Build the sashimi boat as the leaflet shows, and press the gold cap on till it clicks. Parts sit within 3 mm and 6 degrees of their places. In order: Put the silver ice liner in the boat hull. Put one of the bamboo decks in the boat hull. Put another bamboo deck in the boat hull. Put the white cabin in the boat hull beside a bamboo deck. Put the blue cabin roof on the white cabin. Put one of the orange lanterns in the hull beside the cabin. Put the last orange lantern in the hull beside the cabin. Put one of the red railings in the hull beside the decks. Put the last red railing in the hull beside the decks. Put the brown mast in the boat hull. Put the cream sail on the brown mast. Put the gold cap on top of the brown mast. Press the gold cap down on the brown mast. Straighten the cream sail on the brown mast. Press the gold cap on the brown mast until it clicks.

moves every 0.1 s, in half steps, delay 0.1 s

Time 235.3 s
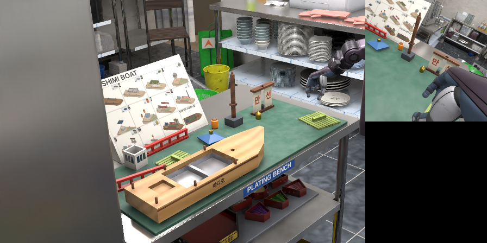C525 R611682675475594478433500574017t513519604i513560606m506536562r491534556l482533550e699624649

R548550578495528509500
R534568555493526507500
R520574534496520507500
R508568512499514504500
R503554503500510503500
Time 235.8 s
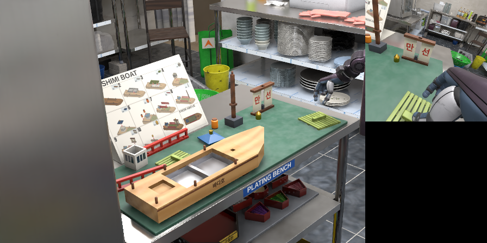C525 R620697690463591479450500586017t513519604i513560606m506536562r491534556l482533550e699626649

R500530497
R497512497
hold
hold
hold
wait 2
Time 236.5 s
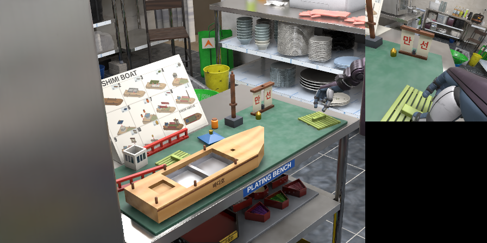C525 R619701690463591480452499588017t513519604i513560606m506536562r491534556l482533550e698628650

R497498497
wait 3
R497518497
R498534496
R498542496499500499500
R500536497
R500528497
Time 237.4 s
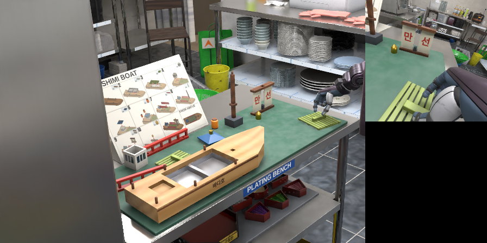C525 R619706690463591480452500588017t513519604i513560606m506536562r491534556l482533550e696630651

R500522497
hold
hold
R499500499
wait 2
Rt500505500i500494500
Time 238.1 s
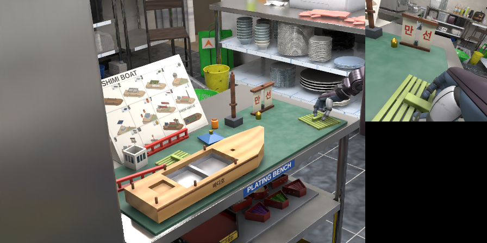C525 R619710690463591480452500588017t513519604i513560606m506536562r491534556l482533550e694632651

hold
Ri500494500
Rt500504500i500494500
Rt500503500i500494500
Rt500503500i501494500
